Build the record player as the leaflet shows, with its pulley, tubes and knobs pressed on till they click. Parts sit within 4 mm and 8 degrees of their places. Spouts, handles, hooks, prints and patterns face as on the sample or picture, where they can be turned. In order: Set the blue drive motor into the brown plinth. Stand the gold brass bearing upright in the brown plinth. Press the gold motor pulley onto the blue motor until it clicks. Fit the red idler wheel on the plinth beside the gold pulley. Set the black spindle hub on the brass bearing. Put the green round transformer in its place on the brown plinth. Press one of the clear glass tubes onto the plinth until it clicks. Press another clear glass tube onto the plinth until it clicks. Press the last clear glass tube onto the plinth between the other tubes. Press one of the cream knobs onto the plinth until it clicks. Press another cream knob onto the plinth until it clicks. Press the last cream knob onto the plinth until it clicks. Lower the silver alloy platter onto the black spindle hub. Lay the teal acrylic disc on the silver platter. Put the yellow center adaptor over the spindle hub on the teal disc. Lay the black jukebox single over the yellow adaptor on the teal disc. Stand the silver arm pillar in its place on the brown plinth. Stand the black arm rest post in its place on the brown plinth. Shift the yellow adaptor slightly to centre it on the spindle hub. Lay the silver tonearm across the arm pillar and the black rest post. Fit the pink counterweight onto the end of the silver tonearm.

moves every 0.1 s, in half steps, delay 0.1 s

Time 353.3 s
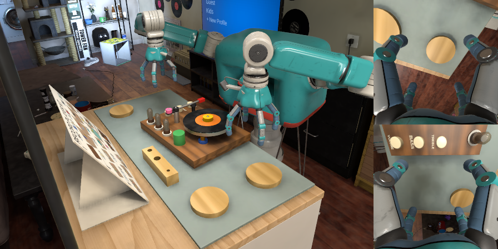C529 R465602531500600499402500517109t500439623i562500623m500561623r438500623e452564602 L534602427500600500488500599110t500562623i562500623m500438623r439500623e604568422

R476496596
R481496584
R484496569
R488496548
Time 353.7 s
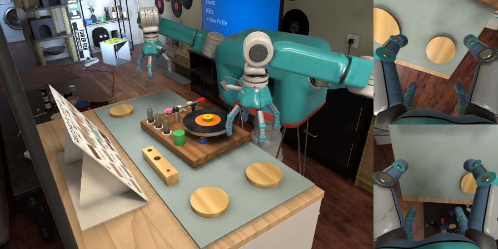C529 R460601552500600499402501517110t500439623i562500623m500562623r438500623e455565623 L534602427500600500488500599110t500562623i562500623m500438623r439500623e604568422

R493496529
R498498513
hold
R503498501501500502500
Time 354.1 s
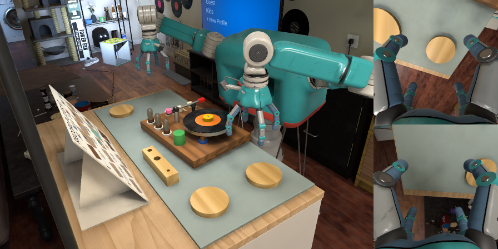C529 R458601559501600499402501517110t500439623i562500623m500562623r438500623e457565630 L534602427500600500488500599110t500562623i562500623m500438623r439500623e604568422

hold
hold
hold
hold
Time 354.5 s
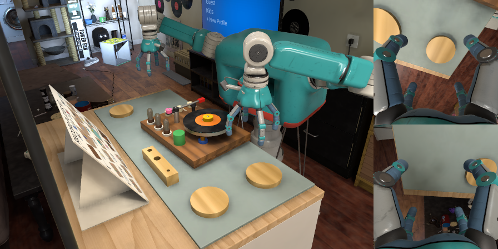C529 R458601559500600500401500517110t500439623i562500623m500562623r438500623e457565630 L534602427500600500488500599110t500562623i562500623m500438623r439500623e604568422

hold
hold
hold
hold
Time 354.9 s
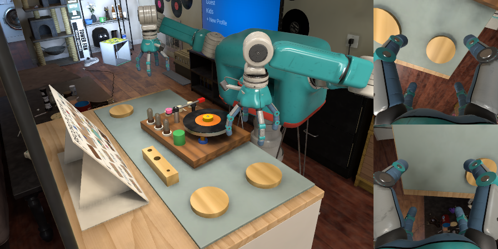C529 R458601559500600500401500517110t500439623i562500623m500562623r438500623e457565630 L534602427500600500488500599110t500562623i562500623m500438623r439500623e604568422

hold
hold
hold
hold
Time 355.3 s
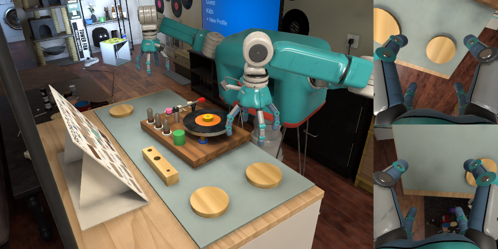C529 R458601559500600500401500517110t500439623i562500623m500562623r438500623e457565630 L534602427500600500488500599110t500562623i562500623m500438623r439500623e604568422

done
